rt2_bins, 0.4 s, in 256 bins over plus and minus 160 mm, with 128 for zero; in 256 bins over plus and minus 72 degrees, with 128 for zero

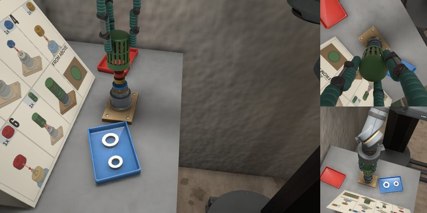R 559 -123 214, 1 0 -100, -99 -10 -1, 52. Base. Camera 438 352 485, 2 -71 -70, -99 -9 7

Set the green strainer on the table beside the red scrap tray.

0 113 77 135 128 128 45 175 128 128 128
